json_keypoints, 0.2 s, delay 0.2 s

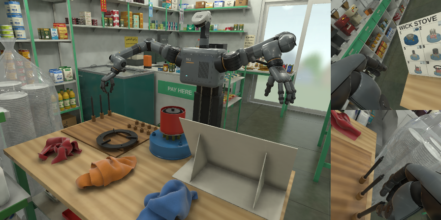R 441 -530 199, -1 -1 -100, 91 -42 0, 16, tips 17 31 124, 25 64 125, 6 62 125, -13 40 67. L 399 522 332, 0 0 -100, -70 -71 0, 96, tips 17 13 122, 29 -106 123, 6 -107 125, -18 -107 121. Camera 1417 636 579, -78 -53 -33, -57 82 2
{"right": {"points": [441.8, -529.7, 319.4, 425.0, -522.9, 199.4, 457.4, -538.0, 199.3], "thumb": [16.9, 30.7, 123.8], "index": [25.0, 63.7, 124.7], "middle": [5.6, 62.1, 125.1], "ring": [-13.1, 40.4, 66.7]}, "left": {"points": [398.8, 521.6, 452.3, 358.1, 480.8, 332.1, 439.7, 563.3, 332.5], "thumb": [16.8, 12.6, 122.0], "index": [29.1, -106.0, 123.5], "middle": [5.6, -106.9, 124.6], "ring": [-18.0, -107.0, 121.0]}}

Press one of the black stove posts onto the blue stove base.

{"right": {"points": [441.4, -530.2, 299.8, 431.6, -526.6, 179.8, 450.2, -535.2, 179.8], "thumb": [16.9, 38.4, 123.8], "index": [23.7, 54.7, 124.8], "middle": [5.6, 52.4, 124.3], "ring": [-13.3, 40.3, 66.1]}, "left": {"points": [398.8, 521.8, 452.3, 358.2, 480.9, 332.1, 439.7, 563.4, 332.5]}}
